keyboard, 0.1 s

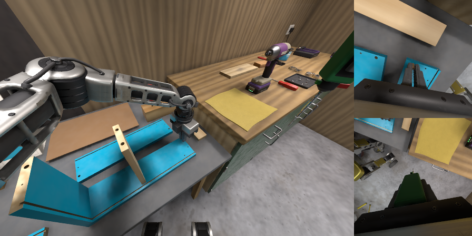R 332 77 237, 0 100 0, 42 0 91, 42. L 26 422 312, 1 100 0, 66 -1 -75, 6. Base. Head 0 44. Camera 461, 0 70 72, 100 0 0

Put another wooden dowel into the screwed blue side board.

R> x10 L> f2 x6
